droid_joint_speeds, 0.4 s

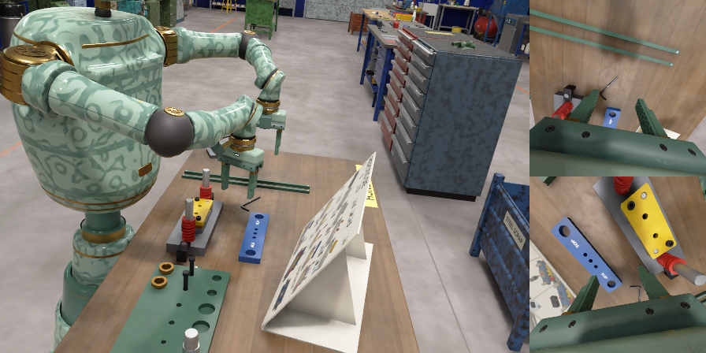R joints 82 1 -94 88 112 -104 39, 387 64 120, -2 -1 -100, -99 15 2, 69. L joints 94 62 -100 122 114 -97 14, 382 269 164, 1 -1 -100, 97 25 0, 66. Torso joints 421. Base. Camera 786 -957 663, -28 87 -42, 94 34 9

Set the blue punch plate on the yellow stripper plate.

[-0.32, 0.00, 0.15, -0.56, -0.34, 0.09, -1.41, 0.33, 0.00, 0.00, 0.00, 0.00, 0.00, 0.00, 0.00, 0.40, 0.000, 0.000, 0.000, 0.000]
